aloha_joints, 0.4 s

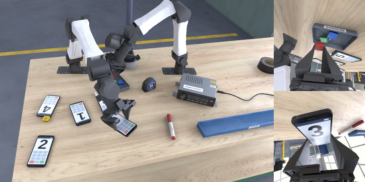R joints 24 34 76 36 71 -14, 509 -48 68, 33 51 -80, -72 68 13, 67. L joints 70 11 109 33 83 6, 164 -72 58, 3 -47 -88, 92 37 -16, 25. Camera 1097 -57 765, -74 8 -66, 6 100 6
[1.229, 0.194, 1.900, 0.572, 1.443, 0.109, 0.33, 0.424, 0.602, 1.333, 0.636, 1.240, -0.249, 0.89]

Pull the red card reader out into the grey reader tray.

[1.319, 0.214, 1.882, 0.658, 1.585, 0.082, 0.20, 0.510, 0.682, 1.260, 0.705, 1.390, -0.308, 0.76]
